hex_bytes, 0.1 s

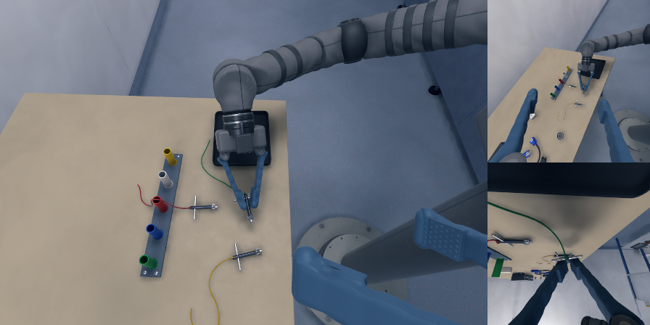R 5 549 200, 11 63 -77, 98 7 20, 5. L 97 198 36, -51 68 53, 86 41 31, 124. Camera 606, -1 88 48, 100 1 0

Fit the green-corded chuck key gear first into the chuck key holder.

7BC7CB7967E88B676FFF6800800800800800800000
